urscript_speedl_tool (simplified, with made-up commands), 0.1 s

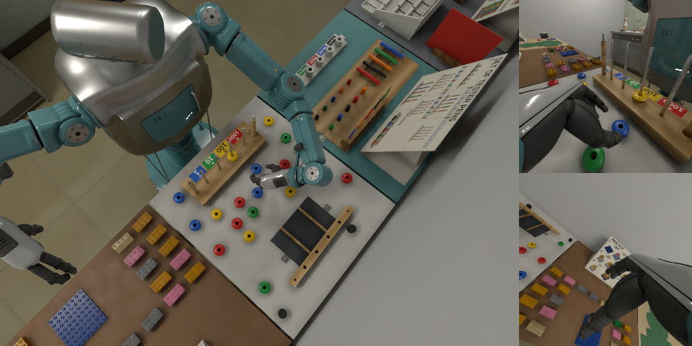R -415 664 46, 0 100 0, 68 0 -73, 96, tips 15 -12 123, 21 106 124, 4 106 125. L 13 1010 329, -36 77 53, 83 0 56, 28, tips 15 -17 124, 15 -77 125, 6 -43 74. Base. Camera 1882, 1 95 31, 100 -1 0

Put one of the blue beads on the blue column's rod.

right: speedl(in_tool([0.000, 0.000, 0.000, 0.00, 0.00, 0.00]), a=5)
right: rq_move(0)
right: set_thumb([0.000, 0.000, 0.000])
right: set_index([0.000, 0.000, 0.000])
right: set_middle([0.000, 0.000, 0.000])
left: speedl(in_tool([-0.008, -0.001, 0.032, 0.00, 0.00, 0.00]), a=5)
left: rq_move(178)
left: set_thumb([0.000, 0.000, 0.000])
left: set_index([0.000, 0.000, 0.000])
left: set_middle([0.000, 0.000, 0.000])
set_base([0.000, 0.000, 0.00])
